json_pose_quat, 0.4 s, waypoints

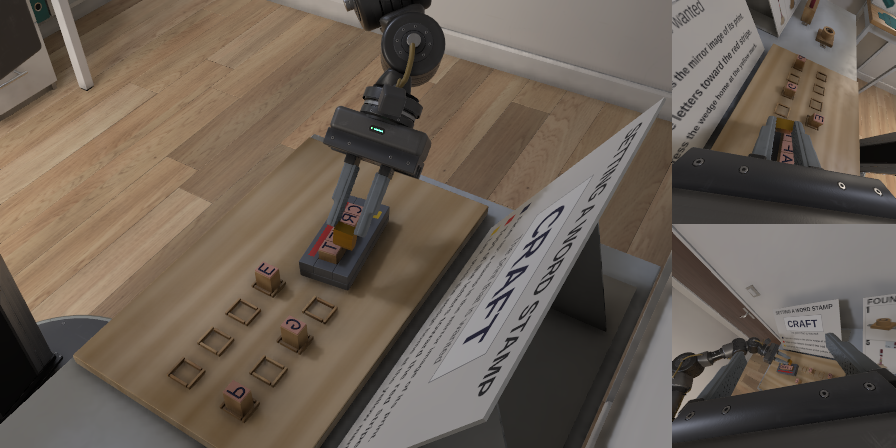R 445 -202 479, 79 52 -34, 41 -85 -34, 110. L 610 85 106, -9 -74 -67, -100 4 8, 23. Camera 836 -460 680, -29 65 -70, 92 38 -3
{"right": {"position": [0.445, -0.202, 0.479], "rotation": [0.263, -0.813, -0.087, -0.512], "gripper": 0.110}, "left": {"position": [0.610, 0.085, 0.106], "rotation": [0.320, 0.644, -0.647, 0.254], "gripper": 0.023}}

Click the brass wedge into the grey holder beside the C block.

{"left": {"position": [0.595, 0.167, 0.105], "rotation": [0.336, 0.651, -0.639, 0.237], "gripper": 0.000}}
